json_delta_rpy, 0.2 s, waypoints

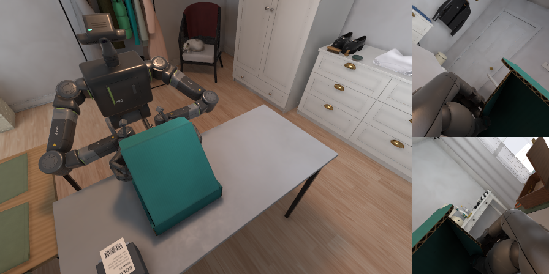R 573 -139 192, 97 24 -3, 24 -96 12, 2, tips 15 35 124, 21 53 126, 4 51 124, -13 56 121, -27 49 109. L 571 120 189, 96 -28 -3, -29 -94 -16, 5, tips 15 -37 125, 21 -60 128, 4 -54 125, -13 -63 121, -28 -49 109. Base. Camera 1069 -138 782, -59 38 -71, 56 83 -1

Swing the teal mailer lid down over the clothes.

{"right": {"position": {"x": -2.6, "y": 2.7, "z": -7.5}, "rotation": {"roll": -0.4, "pitch": -0.1, "yaw": 0.4}, "grip": 0.00, "thumb": {"thumb_x": 0.2, "thumb_y": 3.6, "thumb_z": -1.0}, "index": {"index_x": -0.5, "index_y": -6.6, "index_z": -2.6}, "middle": {"middle_x": -0.2, "middle_y": -0.1, "middle_z": -0.3}, "ring": {"ring_x": 0.0, "ring_y": -0.2, "ring_z": -0.1}, "little": {"little_x": -0.1, "little_y": 0.5, "little_z": 0.0}}, "left": {"position": {"x": -2.9, "y": -3.2, "z": -6.0}, "rotation": {"roll": 0.4, "pitch": -0.2, "yaw": -0.5}, "grip": 0.00, "thumb": {"thumb_x": 1.4, "thumb_y": -5.3, "thumb_z": -1.3}, "index": {"index_x": -1.0, "index_y": 13.3, "index_z": -4.2}, "middle": {"middle_x": 0.2, "middle_y": 0.6, "middle_z": -0.4}, "ring": {"ring_x": 0.1, "ring_y": 0.8, "ring_z": -0.5}, "little": {"little_x": 0.1, "little_y": 0.0, "little_z": 0.0}}, "base": {"forward": 0.1, "left": 0.0, "turn_left": 0.0}}
